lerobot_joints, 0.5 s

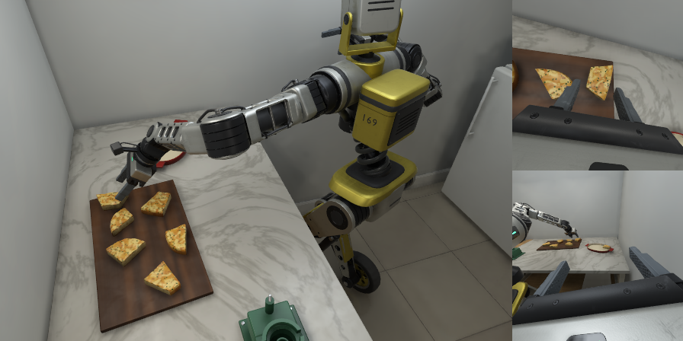R joints -10 48 35 134 -51 66 -51, 314 -199 289, 31 95 -7, 94 -30 17, 110. L joints 52 109 -78 108 -133 50 92, 318 650 77, 34 57 -75, 89 -44 7, 62. Torso joints 356. Base. Camera -505 843 760, 59 -50 -64, -64 -77 0
{"right_j1.pos": -9.7, "right_j2.pos": 47.8, "right_j3.pos": 35.0, "right_j4.pos": 134.4, "right_j5.pos": -51.4, "right_j6.pos": 66.0, "right_j7.pos": -50.7, "right_grip.pos": 100, "left_j1.pos": 52.1, "left_j2.pos": 109.4, "left_j3.pos": -78.1, "left_j4.pos": 108.3, "left_j5.pos": -133.2, "left_j6.pos": 49.6, "left_j7.pos": 92.1, "left_grip.pos": 56, "t1.pos": 356.0, "forward.pos": 0.0, "left.pos": 0.0, "turn_left.pos": 0.0}

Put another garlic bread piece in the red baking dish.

{"right_j1.pos": -9.7, "right_j2.pos": 47.9, "right_j3.pos": 34.9, "right_j4.pos": 134.4, "right_j5.pos": -51.5, "right_j6.pos": 66.0, "right_j7.pos": -50.7, "right_grip.pos": 100, "left_j1.pos": 51.4, "left_j2.pos": 108.4, "left_j3.pos": -75.5, "left_j4.pos": 104.5, "left_j5.pos": -123.6, "left_j6.pos": 49.8, "left_j7.pos": 83.3, "left_grip.pos": 56, "t1.pos": 356.0, "forward.pos": 0.0, "left.pos": 0.0, "turn_left.pos": 0.0}
